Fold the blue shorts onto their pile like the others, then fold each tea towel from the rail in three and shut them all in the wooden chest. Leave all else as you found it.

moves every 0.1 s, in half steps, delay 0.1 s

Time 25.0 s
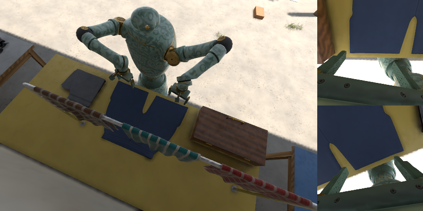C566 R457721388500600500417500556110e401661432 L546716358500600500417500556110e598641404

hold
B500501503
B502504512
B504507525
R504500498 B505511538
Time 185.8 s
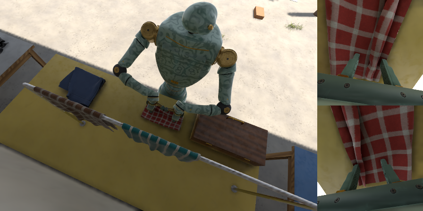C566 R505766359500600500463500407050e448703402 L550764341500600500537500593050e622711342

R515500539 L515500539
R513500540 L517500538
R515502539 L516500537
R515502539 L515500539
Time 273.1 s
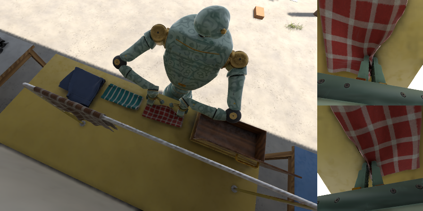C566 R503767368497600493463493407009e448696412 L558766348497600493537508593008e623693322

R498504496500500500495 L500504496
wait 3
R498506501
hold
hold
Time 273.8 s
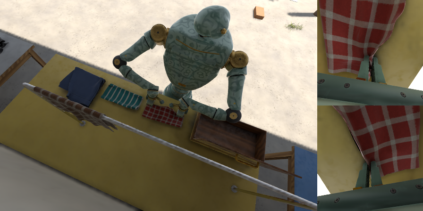C566 R503767367497600493463493407006e448696412 L558766347497600493537508593008e623693322

hold
hold
hold
hold
R498498501 L499496498
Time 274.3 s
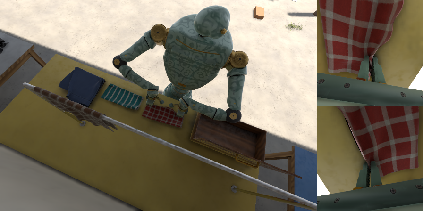C566 R503767367497600493463492407005e448695412 L558766347497600493537507593008e623693322

R497488499 L498486496
R498476496 L497470493
R497460493 L498456490500500500495
R496446491498500501500 L497446488498500501500
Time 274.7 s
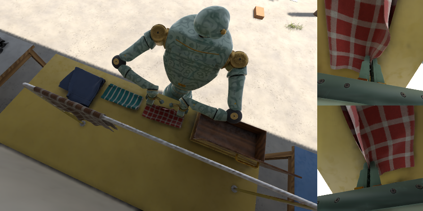C566 R502763366497600493463493407003e448694412 L558762346497600493537507593005e623691321

R495442489 L496442486
R496440486498500501500 L495440483497500499500
R495442483498500501500 L494442481
R497442479496500502500 L497444479496500502500
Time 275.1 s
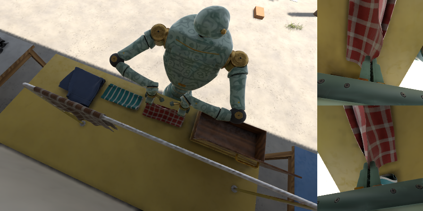C566 R502751363497600492463491407003e446688410 L557750343497600492537509593003e623683318

R501444478 L500444476
R506444473496500502500 L504444470496500502500
R507446471496500502500 L506446469496500502500
R507452471496500502500 L506452469496500502500
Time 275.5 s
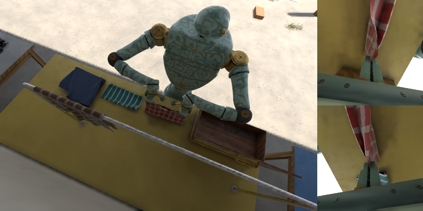C566 R502739358496599489463488408003e445681406 L557739337495599489537511592003e625674316

R508458474 L507460471
R506470480498500501500 L507470477497500499500
R506478484 L506478484
R503488492498500501500 L501488493
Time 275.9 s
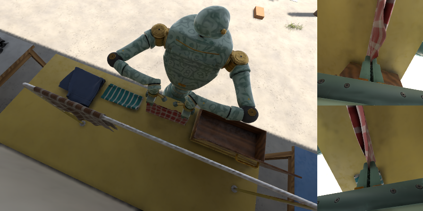C566 R503732353495599488463487408003e446676400 L558731332495599488537513592003e629668315

hold
L500500500
hold
hold
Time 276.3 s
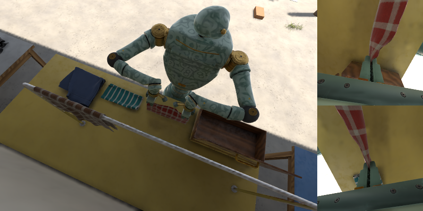C566 R503731352495599487463486408003e447675399 L558730331495599487537513592003e629667315

hold
hold
hold
hold
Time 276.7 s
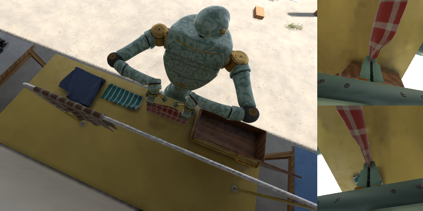C566 R503731352495599487463486408003e446675399 L558730331495599487537513592003e629667315

hold
hold
hold
hold
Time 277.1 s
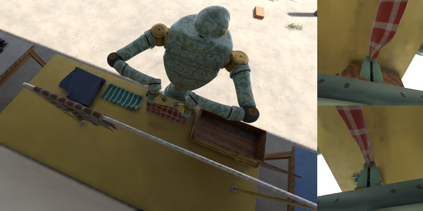C566 R503731352495599487463486408003e447675399 L558730331495599487537513592003e629667315

hold
hold
hold
hold
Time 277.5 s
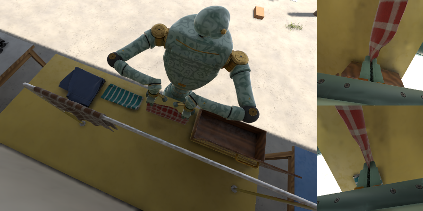C566 R503731352495599487463486408003e446675399 L558730331495599487537513592003e629667315

hold
hold
hold
hold
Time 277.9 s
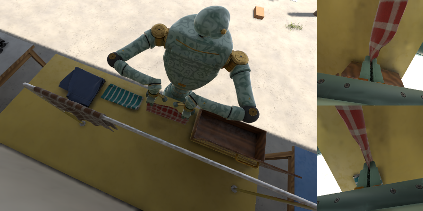C566 R503731352495599487463486408003e446675399 L558730331495599487537513592003e629667315

R503492497 L503490497498500501500
R506482493 L505480491
R511470486498500501500 L509470485
R514462483 L515464480498500501500
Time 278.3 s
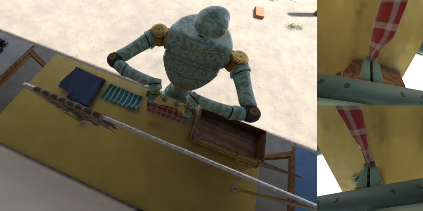C566 R504729351495599487463486408003e447674398 L559728330495599487537514592003e630665315

R521454478496500502500 L522456475496498502500
R525450473 L525450473
R529452472496500502500 L528452474498500501500
R532456473 L532456473498500501500
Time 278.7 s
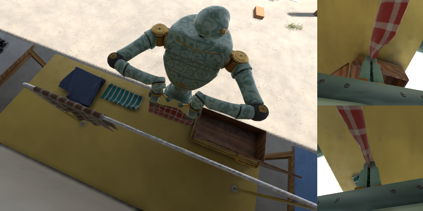C566 R509719346494599485463484408003e450668392 L564719324494599485536516592003e636660315

R534458474 L536458473e543486509
R539460474 L538460472
R540466476 L540466476
R537472479 L536472477
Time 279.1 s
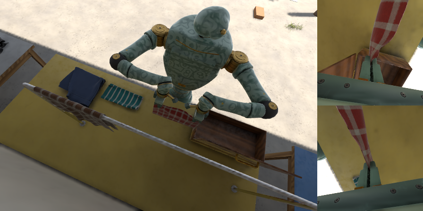C566 R515712341494599484463483409003e456661384 L570711319493599484536517592003e645656317

R528480485 L528480485
R520486491 L519486489
R511494495 L511494495
hold
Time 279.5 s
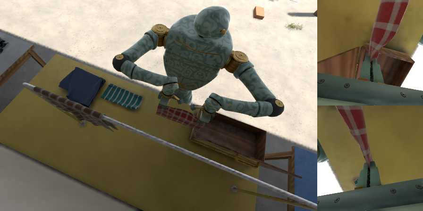C566 R522707337494598484464483408003e461657379 L576707316494599484536517592003e652654320

hold
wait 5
B499503500
B498509500
L503498501 B497515500
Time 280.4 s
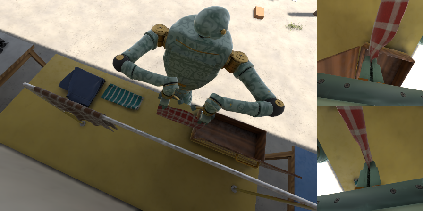C566 R522707337494598484463483409003e462657379 L577707315494599484536517592003e653654320

B496521500
B494527500
B493532500
B492537500
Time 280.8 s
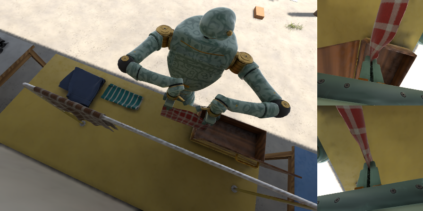C566 R530707335494599484463483409003e470657377 L585707314494599484536517592003e661654318

B491541500
B490545500
B490548500
B489550500
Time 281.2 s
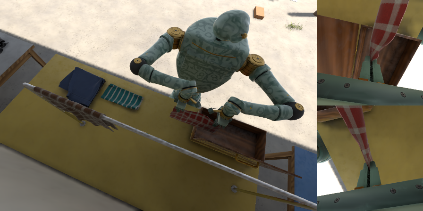C566 R547707332494599484463483409003e487657375 L602707311494599484536517592003e678654315

B488552500
B488554500
B488555500
B489554500
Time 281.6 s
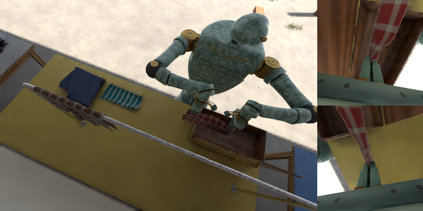C566 R569707329494598484463483409003e509657371 L624706307494599484536517592003e699654312

B489552500
B489551500
B489549500
B490545500
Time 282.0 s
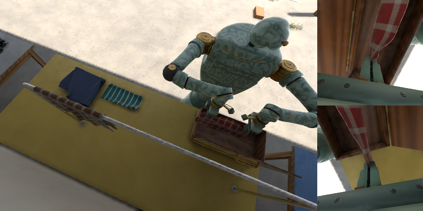C566 R591707325494599484463483409003e531657367 L646707303494599484536517592003e722654308

B491542500
B492538500
B493533500
B494528500
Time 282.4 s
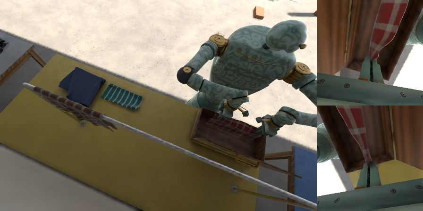C566 R609707322494598484463483409003e549657364 L664707300494599484536517592003e740654305

B495522500
B496516500
B498510500
hold
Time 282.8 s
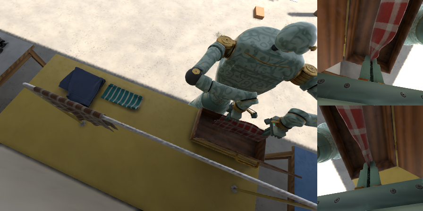C566 R619707320494598484463483409003e559657362 L674707299494599484536517592003e750654303

hold
hold
hold
hold
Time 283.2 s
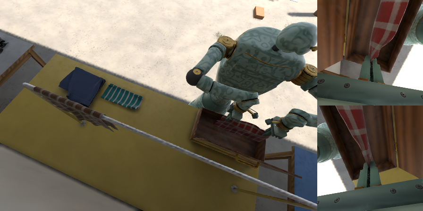C566 R620707320494598484463483409003e560657362 L675707298494599484536517592003e751654303

hold
hold
hold
R498502495498500501500 L498502495498500501500
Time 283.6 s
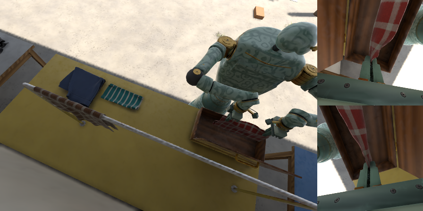C566 R620707320494598484463483409003e560657362 L675707298494599484536517592003e751654303

R492504486496500502500 L492504488496500502500
R487508475496500502500 L488508477495500502500
R482512469495500502500 L483512471495500502500
R479518463493500503500 L480518465493500503500
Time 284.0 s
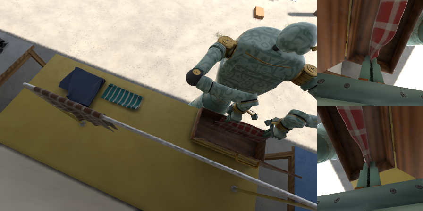C566 R618708317493598482464481409003e560658362 L673707296493598482536519591003e750655302

R478522460491500504500 L478522461490500502500
R480526459489500505500 L481524462488500503500
R482526460489500505500 L481526462489500505500
R484528463490500502500 L485528465489500505500
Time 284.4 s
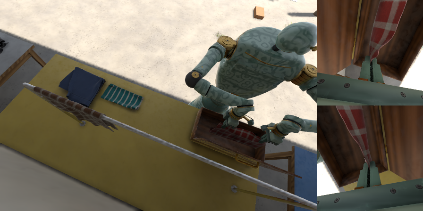C566 R614713309491597477464475410003e560663362 L669712288491597477536525590003e746659301

R485530465490500502500 L485530467491502504500
R485532465491500504500 L485534467491500504500
R487536466491500504500 L487536466491500504500
R488542468491500504500 L488542468491500504500
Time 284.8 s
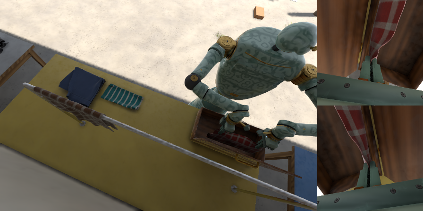C566 R610719301488595471465468412003e561670362 L666719280488595471535532588003e744665301

R489544470490500502500 L489544470491500504500
R491544475490500502500 L489544476491500504500
R493542484492500501500 L494544485491500504500
R501542502498500501500 L501542502498500501500
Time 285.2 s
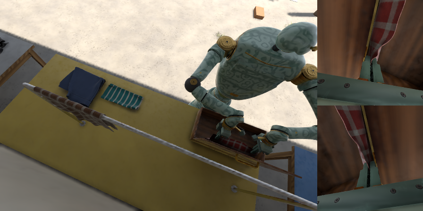C566 R608729295486593465466462414003e562677362 L663728274486593465534538586003e743671301

R508540518504500498500 L508540518505500498500
R514538531509500496500 L512538532511500495500
R515534539513500494500 L515534539511500495500
R515530544513500494500 L518530545513500494500
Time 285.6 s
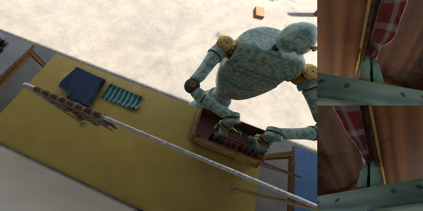C566 R609737297487593467466464413003e563682363 L664737276487594467534535587003e743676302

R516528545514500496500 L518528547513500494500
R518528547514500496500 L518528547513500494500
R518528547513500494500 L519528544513500494500
R517530543513500494500 L519530542513500494500
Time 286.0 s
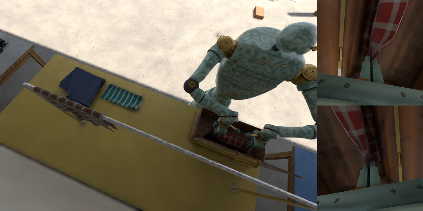C566 R613744306490597476464474410003e563684365 L668743286490596475535526590003e744678303

R516530541511500495500e502522510 L516532541514500496500
R518532540511500495500 L515534539511500495500
R515534539511500495500 L515534539511500495500
R514536537512500497500 L515534539511500495500
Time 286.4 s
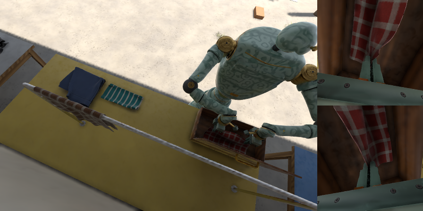C566 R616750315494599484464483408003e563688367 L671750294494599484536517592003e745680304

R514536536512500497500 L514536537512500497500
R514534531509500496500 L513534534510500498500
R512530527509500496500 L512530527507500497500
R507522521507500497500 L509522520505500498500
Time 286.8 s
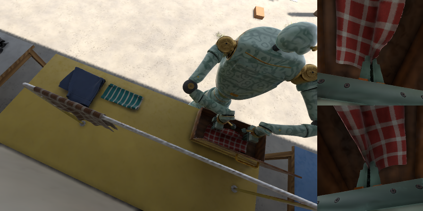C566 R619758322496600492463491407003e563693368 L674757302496600492536509593003e746684305

R505514515 L505516515505500498500
R503508507502500499500
hold
hold
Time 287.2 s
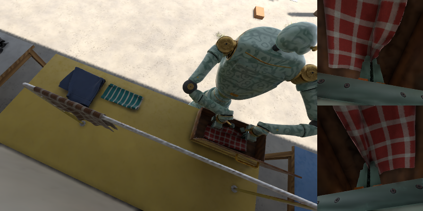C566 R620762325498600495463495407003e564695369 L675761305498600495537505593003e746686306

hold
R500498504502500499508 L502500504502500499510
R501498508504500498520 L503500507504500498520
R504498509505500498500 L502500510505500498500
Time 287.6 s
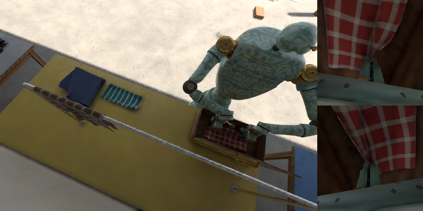C566 R620762325498600496463495407011e564695369 L675761305498600496537505593013e746686306

R504498509505500498510 L502498510505500498510
R505498511 L504498509504500498500
R503498512502500499509 L505498511502500499509
R504494514502500499500 L505494511502500499500
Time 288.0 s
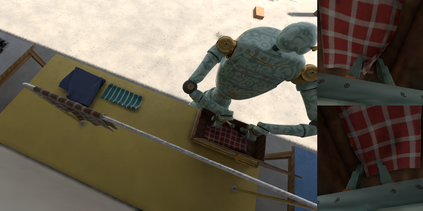C566 R621761327500600499463499407033e564694369 L676761307500600499537501593033e746686306

R503492512 L505492511
R503494507
L500498504
hold
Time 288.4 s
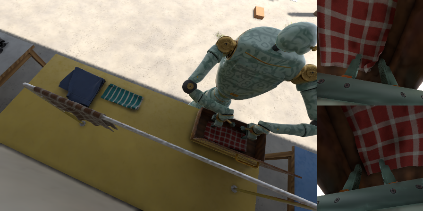C566 R622760329500600500463500407042e563694370 L677760309500600500537500593042e746685306

R500498500
L500498500
hold
R500498500
R500488500 L500490500
R500476500500500500503 L499478498500500500504
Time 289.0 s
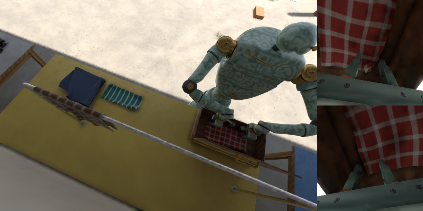C566 R622760329500600500463500407042e563694369 L677760309500600500537500593042e746685306

R499460498 L498462496
R497448497500500500505 L498448495500500500504
R495436493498498501500 L496438491498500501500
R495430489496500502505 L494430487496500502505
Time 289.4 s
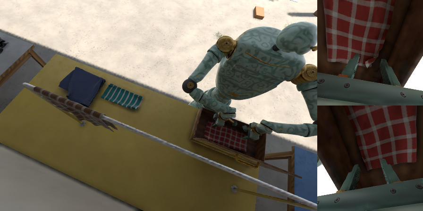C566 R621753329500600500463500407050e562689368 L676753308500600500537500593050e747681304

R494426485 L493426484496500502500
R493428484497500503503 L492428482496500502503
R493434484 L491434480
R495444483496500502500 L492442482498500501500
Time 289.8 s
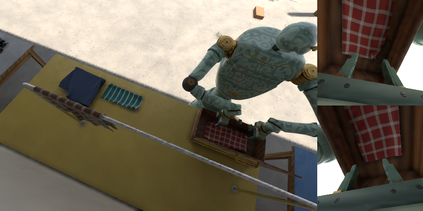C566 R620738326499600497463497407058e560679365 L675738304499600497537503593058e747673303

R495456485e498478495 L494456485498500501500
R496470491498500501500 L495470489498500501500
R498484496 L498484495
R499494498500500500503 L499492498498500501503
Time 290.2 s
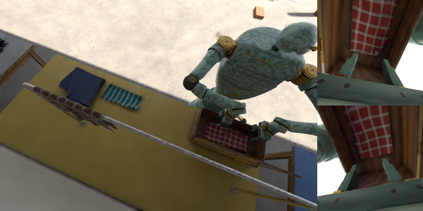C566 R619728323498600496463495407058e559673364 L674728301498600496537505593058e747667301

R500498500500500500500
hold
R501500502
hold
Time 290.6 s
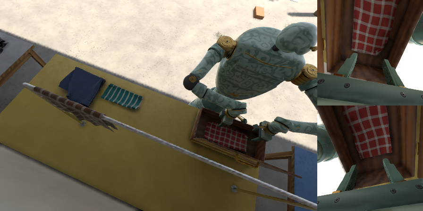C566 R619728322498600495463495407061e559672363 L674727301498600495537506593061e747667301

hold
hold
B500499500
B500496500
B500491500
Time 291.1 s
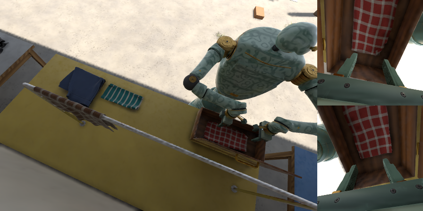C566 R619728323498600495463495407061e559672363 L674728301498600495537506593061e747667301

B500487500
B500482500
B501477501
B501473501
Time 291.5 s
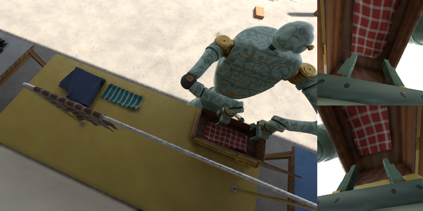C566 R614728324498600495463495407061e555672365 L669728303498600495537506593061e742667303

B501469500
B500465500
B500460501
B501457501
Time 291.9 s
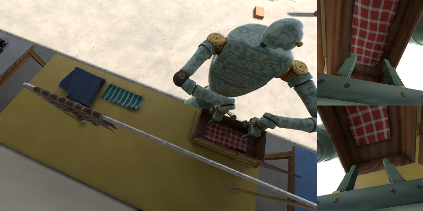C566 R604728328498600496463495407061e543672370 L659728306498600495537506593061e731667308

B501453501
B501450500
B501446501
B501443501
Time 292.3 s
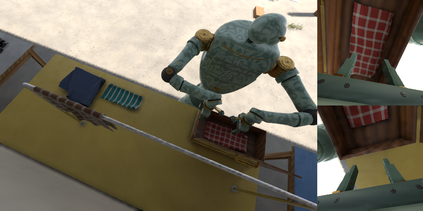C566 R585728336498600496464495407061e525672376 L640728314498600495536506593061e713667315

B501441501
B501438500
B501436501
B501434501
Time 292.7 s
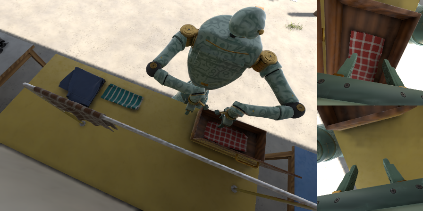C566 R562728344498600495464495407061e502672385 L617728323498600495536506593061e690667324

B501434501
B501432501
B501430501
B501430501
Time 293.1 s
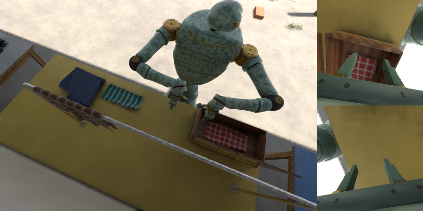C566 R536728354498600495464495407061e476672394 L591728333498600495536506593061e664667334

B501430501
B502430501
B502430501
B501431501
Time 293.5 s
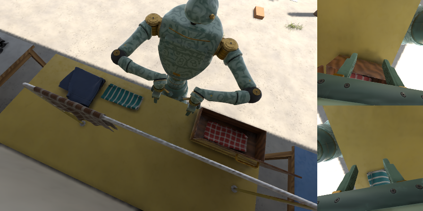C566 R509728364498600495464495407061e449672404 L564728343498600495536506593061e637667345

B501431501
R501498502 B501433501
B501435501
B501437501
